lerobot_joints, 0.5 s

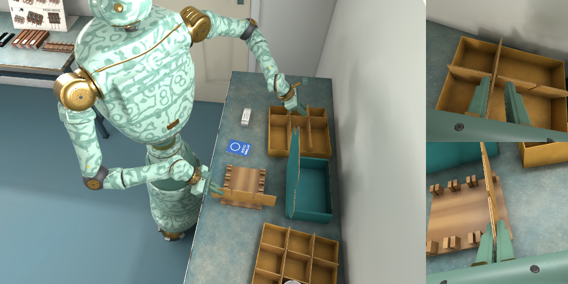R joints 19 23 -58 103 18 -55 -135, 426 -16 75, 61 43 -67, 59 -81 1, 2. L joints -1 64 -21 108 35 -75 -77, 422 505 130, 52 42 -75, 64 -76 2, 23. Torso joints 436. Base. Camera 832 -346 1123, -47 36 -81, 68 73 -6
{"right_j1.pos": 19.0, "right_j2.pos": 23.5, "right_j3.pos": -58.1, "right_j4.pos": 102.7, "right_j5.pos": 17.7, "right_j6.pos": -55.4, "right_j7.pos": -134.7, "right_grip.pos": 2, "left_j1.pos": -1.3, "left_j2.pos": 64.1, "left_j3.pos": -20.6, "left_j4.pos": 108.4, "left_j5.pos": 35.2, "left_j6.pos": -74.9, "left_j7.pos": -77.1, "left_grip.pos": 21, "t1.pos": 435.8, "forward.pos": 0.0, "left.pos": 0.0, "turn_left.pos": 0.0}

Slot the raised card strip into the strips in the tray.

{"right_j1.pos": 18.1, "right_j2.pos": 28.6, "right_j3.pos": -51.9, "right_j4.pos": 124.0, "right_j5.pos": 31.0, "right_j6.pos": -76.1, "right_j7.pos": -129.7, "right_grip.pos": 0, "left_j1.pos": -1.7, "left_j2.pos": 61.3, "left_j3.pos": -18.2, "left_j4.pos": 120.8, "left_j5.pos": 52.6, "left_j6.pos": -84.1, "left_j7.pos": -65.9, "left_grip.pos": 42, "t1.pos": 436.2, "forward.pos": 0.0, "left.pos": 0.0, "turn_left.pos": 0.0}
